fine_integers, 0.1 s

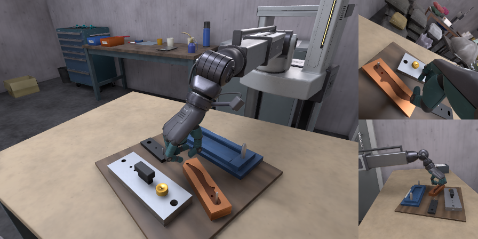R 821 184 75, -8 2 -100, 98 -17 -8, 3, tips 18 32 104, 19 63 104, 6 36 87, -9 32 79, -18 32 70. Base. Camera 1094 479 407, -58 -66 -48, -74 67 -3
82086,18392,7539,-23547,-19777,708,284,1754,3184,10390,1852,6321,10445,583,3614,8680,-861,3160,7859,-1790,3180,7010,0,0,0

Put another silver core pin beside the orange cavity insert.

81460,13304,7455,-23610,-19801,663,293,1747,3163,10393,1840,6294,10444,573,3612,8687,-840,3126,7752,-1764,3207,7073,4,2,0
